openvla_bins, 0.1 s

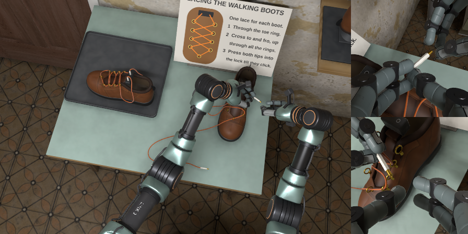R 333 -35 1336, -44 -18 88, 88 -26 39, 8, tips 0 -13 145, 12 12 147, -12 12 147. L 270 -75 1330, 69 9 71, 13 96 -25, 0, tips 0 5 146, 12 -3 148, -12 -1 146. Base. Camera 2144, 1 -36 -93

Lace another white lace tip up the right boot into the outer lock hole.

131 129 129 130 140 120 17 128 128 128 128 128 128 128 128 128 127 127 121 116 133 117 0 128 128 128 128 128 128 128 128 128 128 128 128
